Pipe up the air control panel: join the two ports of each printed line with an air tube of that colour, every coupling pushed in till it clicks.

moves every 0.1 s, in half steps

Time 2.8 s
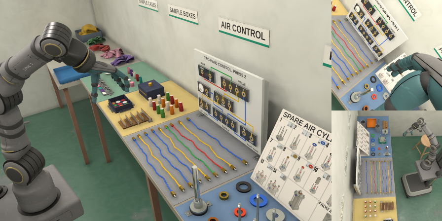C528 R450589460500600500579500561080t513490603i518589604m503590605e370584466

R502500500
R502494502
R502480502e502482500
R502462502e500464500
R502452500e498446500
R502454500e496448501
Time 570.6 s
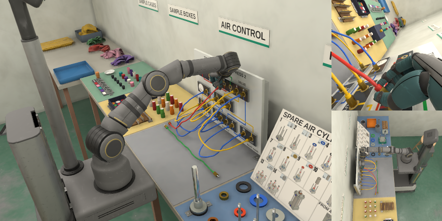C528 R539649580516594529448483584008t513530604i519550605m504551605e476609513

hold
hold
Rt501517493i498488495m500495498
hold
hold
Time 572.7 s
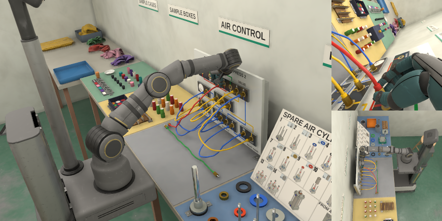C528 R539646580516594529448483584009t514529604i518551606m504551605e478610513

R504498497500504500500t500515494i499489495m500494497
R505498497500508502500t502525488i498482492m500491496
R508498498500510502500t503531483i498478489m500489494
R510498498500512502500
R514498499m501489495
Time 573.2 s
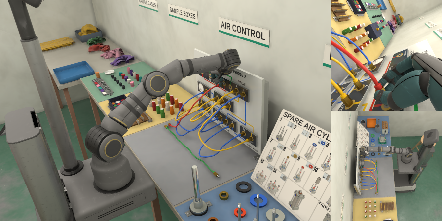C528 R540646580516595528452482586006t513532604i518551605m503550604e477609513

R514498499i499477489
R514500499t504530483
R514502499
R514502499
hold
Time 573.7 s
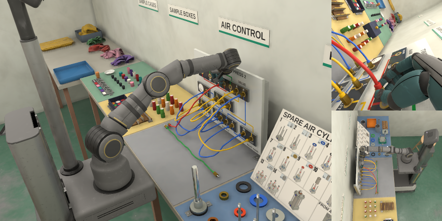C528 R540646580516595528453482586005t514532603i518551605m503550604e478610513

R514504499
R516504499
hold
hold
hold
R510504498t503529484i498476489m501489496
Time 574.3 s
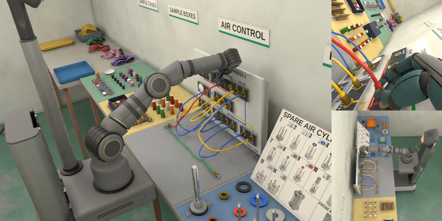C528 R540646580516595528453482586005t515533603i518551606m503550604e478611512

R505504495t501520490i498482492m500493497
Rt499504498i499495498m500501500
Rt498491501i499504500m500506501
R507502496498502500500t499489501i501505500m500507501
R505502497500502498500t499489501i500504499m500507501
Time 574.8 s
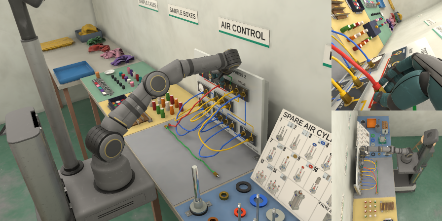C528 R541646580516595528453482587015t513527604i518555606m504554605e477609513

R498500498501502485500t500494500i500503499m500503500
R491500498504504471500t500498500i500501500
R487500497505504456500m500499500
R485502495505506446500t500501500
R482504494506506441500i500499500
